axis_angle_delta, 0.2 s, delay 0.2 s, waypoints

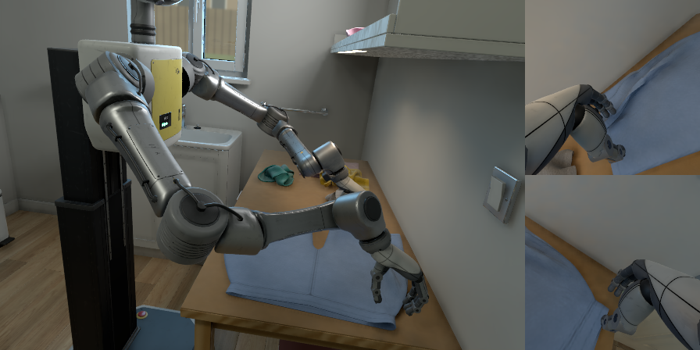R 752 -275 865, 0 0 -100, 100 -8 0, 45, tips 14 20 134, 25 82 135, 6 82 135, -11 82 131. L 703 134 856, 0 0 -100, -100 8 0, 63, tips 12 -12 134, 25 -90 136, 6 -92 136, -11 -93 131. Base. Camera 515 -966 1363, -10 94 -33, 99 14 8

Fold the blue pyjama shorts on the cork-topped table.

right position: 0.1 0.0 -0.4; gripper: 4.4; thumb: 0.0 0.0 0.0; index: 0.0 0.0 0.0; middle: 0.0 0.0 0.1; ring: 0.0 0.0 0.0
left position: 4.1 0.2 0.3; rotation: -0.91 -0.34 -0.26 0.2; gripper: 4.8; thumb: 0.1 -0.6 0.0; index: 0.0 0.9 0.0; middle: 0.0 0.8 0.0; ring: 0.0 1.1 0.0
base: 0.0 0.0 -0.1
